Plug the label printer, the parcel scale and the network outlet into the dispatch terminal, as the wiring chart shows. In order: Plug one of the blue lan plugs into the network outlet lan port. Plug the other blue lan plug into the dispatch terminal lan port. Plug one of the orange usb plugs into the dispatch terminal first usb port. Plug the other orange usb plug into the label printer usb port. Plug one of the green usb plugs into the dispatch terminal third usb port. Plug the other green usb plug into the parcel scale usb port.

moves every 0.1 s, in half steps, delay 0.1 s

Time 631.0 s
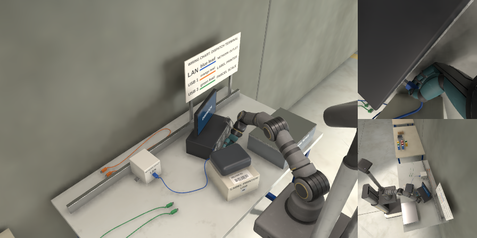C540 R541796534435514425500598518008t512525604i517547605m504545605e592724497

R493498487497530494500
R493498493497520494500
R496498498497506494500
R497500503499496496500
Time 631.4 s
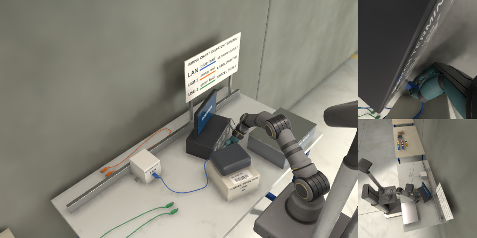C540 R540795533426514434504598517007t513526604i516547605m503545605e593719495

hold
R497500503499498499500
hold
hold
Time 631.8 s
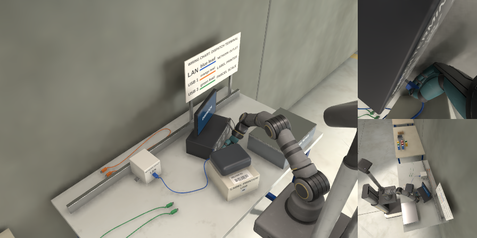C540 R540796533428515432505599516007t512526604i516547605m503545605e592720495

hold
R494498503496500493500t503522491i501484492m501493496
R493498504493500487500t505534483i500476487m501488494
R490498504490500480500t506537479i501473485m501487493
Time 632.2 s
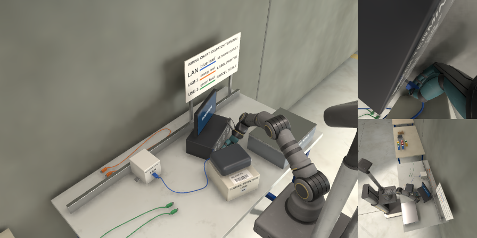C540 R540795533428515433506599516007t512526604i515547605m503545605e592720495

R487498507488502478500t507538478i502472484m501486492
R484496506488504478500m501485492
R481494506490506480500t508538478
R481494506492508483500
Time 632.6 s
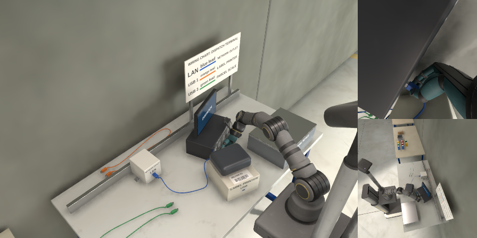C540 R539795534429519432517598510006t510527603i517546605m503546605e590723496

R480494505493510487500m501483490
hold
R481496506i498472483m501481489
R485496508500500500500t510536479m501483490
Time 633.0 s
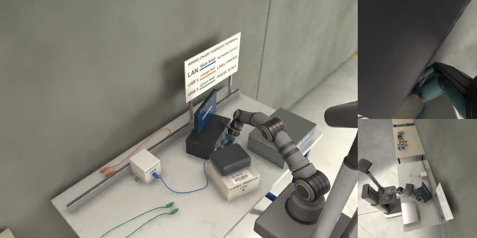C540 R538795534428522434526597504006t508529603i517547606m504548606e588724495

R487496509
R490496509501498501500
hold
hold
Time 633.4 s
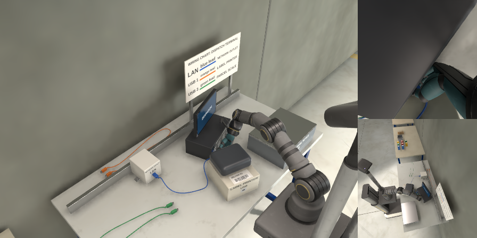C540 R538795534429522433526596504006t508529603i518547606m502548606e588725496

hold
R489496502501506501500
R487494498500510500500
R486494497500514500500
R486494497500516500500
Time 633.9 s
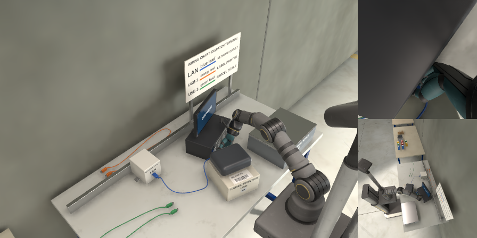C540 R538795534427522435526596504006t508529603i518547606m502548606e588723495

R486494502501508501500
R490494507501496501500
R490496512501486501500
R491496514501482501500
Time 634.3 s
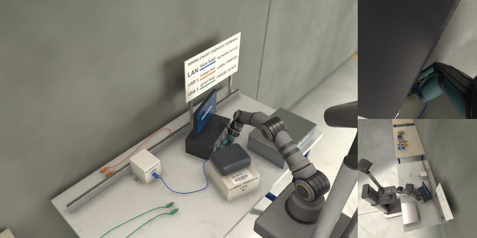C540 R537795534425522438527596503006t508529603i518547606m502549606e588722494

R490498509
R489498502501498501500
R489498500501510501500
R489496497501516501500
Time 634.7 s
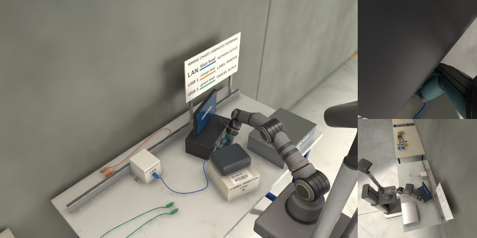C540 R537795534430523433526596505006t508529603i518546606m502549606e588725496

R493494498501512501500
R494494503501502501500
R494494505501494501500
R493496507501490501500
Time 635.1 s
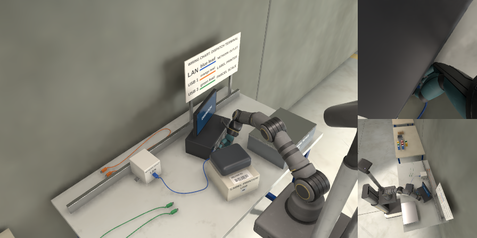C540 R537795534426523437526596504006t508529603i518547606m502549606e588723495

R494496505
hold
hold
R494496503499500501500
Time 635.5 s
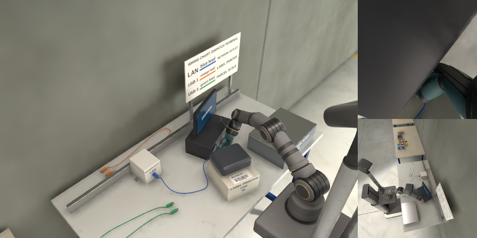C540 R537795534429523434526596505006t508529603i518547606m502549606e588724495

hold
hold
hold
R501498499504498507500
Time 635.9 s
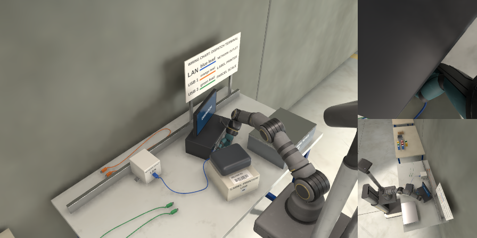C540 R537795534429522433526596505006t508529603i518547606m502549606e588725496

R507498496505496512500
R507498496505496512500
R507498496
R506498497t507537478i497472483m502483491
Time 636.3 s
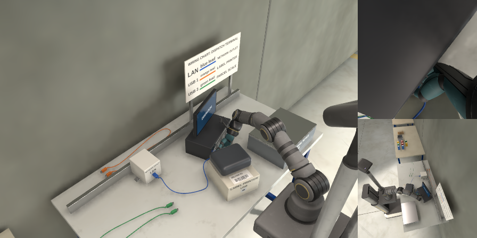C540 R537795534429521433522597507006t510528603i518547606m503548606e589724496

hold
hold
R504496499t504529486i498478489m502487494
R503494500t501511497i499492497m501496498
R503492500t500499500i500501500m499500500
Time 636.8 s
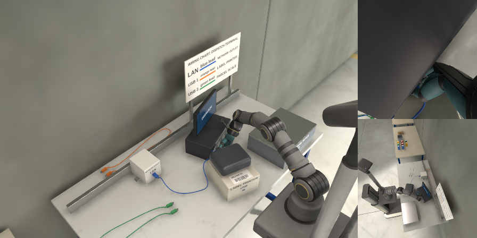C540 R537795534429520433521598507006t510528603i518547606m503548606e589723496

R506490503t500499500m498501500
R512490508t500498499i500501499m499501499
R519490512t500498500i500501499m500501499
R528490518t500494500i500504499m500505498
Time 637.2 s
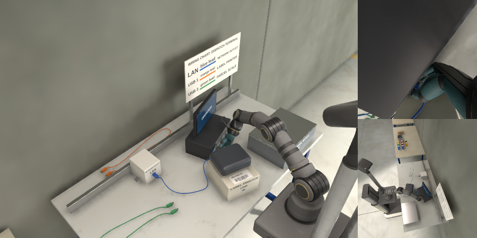C540 R538794535429520432521598507013t510527603i518552606m502552607e589723496

R534486523503498500500t501490501i500510499m501510498
R537466523508496500500t502490501i499513499m501513497
R536442519517490501500t502494501i500508500m501508499e509464483
R527422505531484504500i500503500m500502500e506438462
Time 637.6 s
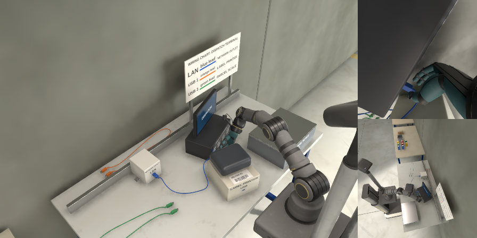C540 R543791538430522432520597510033t512517604i518562605m503563604e592722496

R517414492542476505500e505420444
R502418482552470507500i500499500
R491422476558466507500
R478428476561464507500
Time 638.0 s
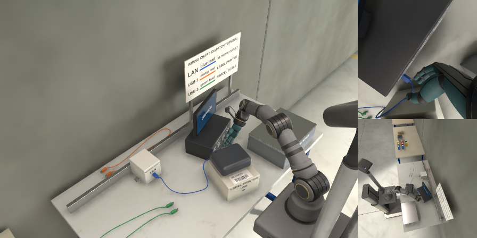C540 R546779537437535430515593533035t512516604i518563605m503563605e592709487

R470430479562464508500
R461434481560464510500
R460436483560466510500
R456442481560466510500
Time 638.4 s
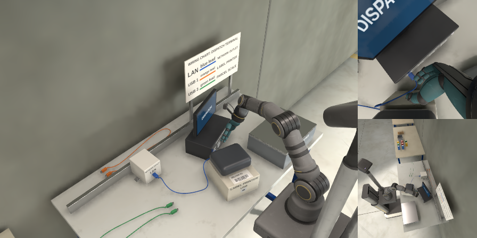C540 R541769534448555434502577564034t512516604i518563605m503563605e595699476

R456444478560466510500
R456446475562466508500
R457446471562466508500
R458444468561466507500
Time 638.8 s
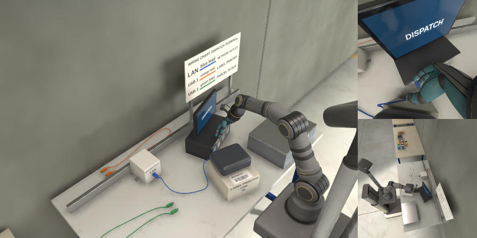C540 R535761531456572447484552584034t512516604i518563605m503563605e598693466

R456444467561466507500
R453448472561466507500
R449452479562468508500
R445456488558470510500
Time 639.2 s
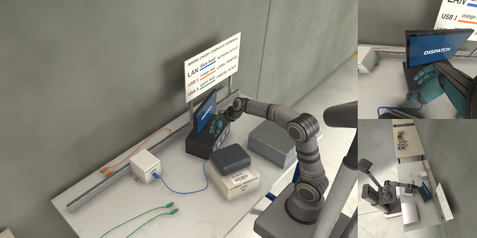C540 R529754527461584463469526591034t512516604i518563605m503563605e602690459

R444460492555472509500
R443462488545476508500
R447464484538482506500
R460474483524488505500
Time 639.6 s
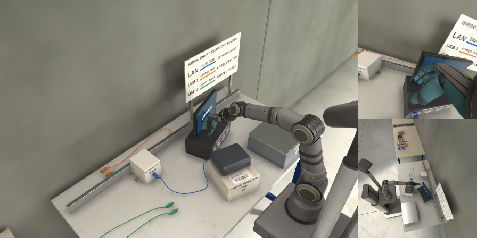C540 R519747525461591485452494588034t512516604i518563605m503563605e605688455

hold
hold
hold
R500500500500500500500
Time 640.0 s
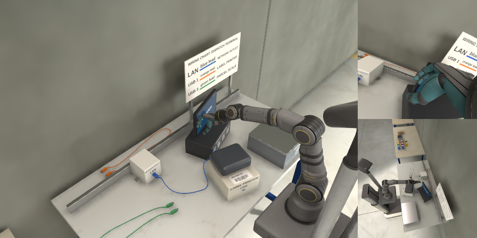C540 R515745524460591491449486585034t512516604i518563605m503563605e605688455

hold
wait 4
R501500504
hold
hold
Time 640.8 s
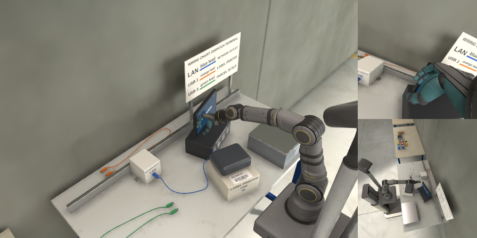C540 R515745524460591491449486585034t512516604i518563605m503563605e605688455

hold
hold
B500502500
B501509500
B502520500
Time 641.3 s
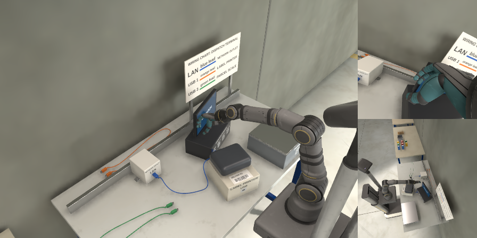C540 R515745524460591491449486585034t512516604i518563605m503563605e604688455

B503531500
B503541501
B504550501
B505558501
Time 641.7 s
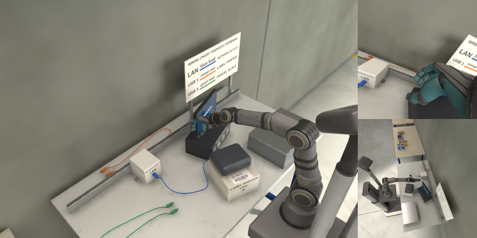C540 R505745515460591491449486585034t512516604i518563605m503563605e592688444

R497500500 B506564500
B506569501
B506572501
B506573501
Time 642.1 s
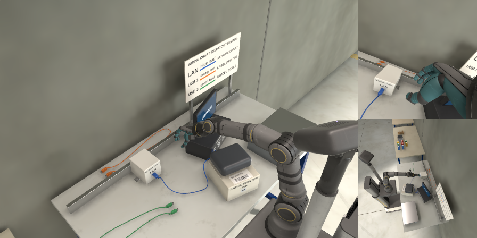C540 R484745498460591491449486585034t512516604i518563605m503563605e571688427

B506573501
B506571501
B506567501
B506561500
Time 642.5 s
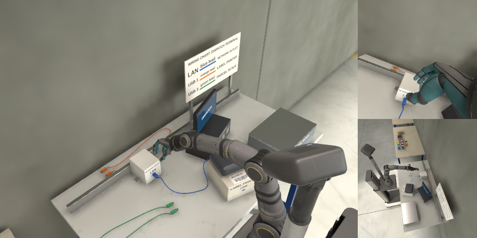C540 R464745481460591491449486585034t512516604i518563605m503563605e554688413

B505554500
B504546500
B503536501
B502526501
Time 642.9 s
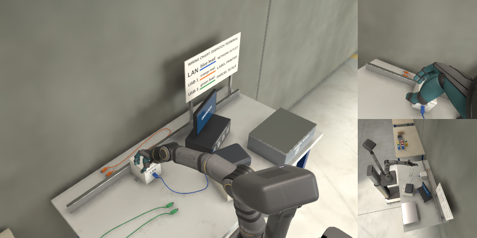C540 R445745466460591491449486585034t512516604i518563605m503563605e534688396

B501515500
hold
hold
hold
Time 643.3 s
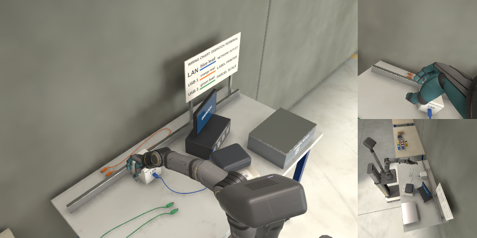C540 R441745462460591491449486585034t512516604i518563605m503563605e531688394

hold
hold
hold
hold
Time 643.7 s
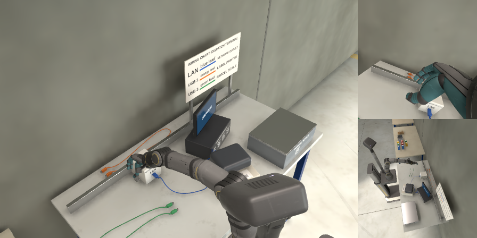C540 R441745462460591491449486585034t512516604i518563605m503563605e531688394

R501502501
R501512501e500514500
R501530501e500530500
R500550500e500546500
R499566501e497556503
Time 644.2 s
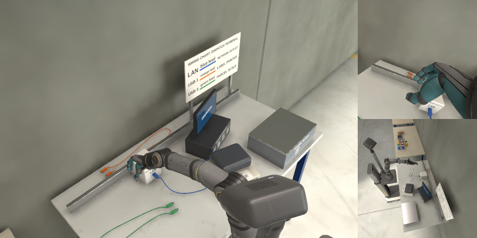C540 R441749462460591491449486585034t512516604i518563605m503563605e531692394

R499568501e497558503
R500564503e499558501
R501556501e500558500
R501556501e501558499
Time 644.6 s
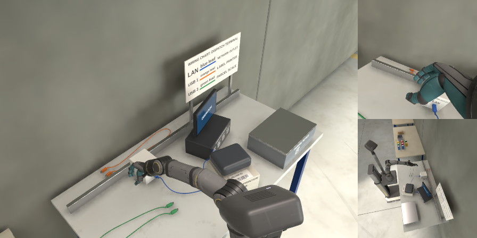C540 R441759462460591491449486585034t512516604i518563605m503563605e531701394

R500556500e500558500
R500556500e500558500
R501554501e501558499
R501544501e503556497
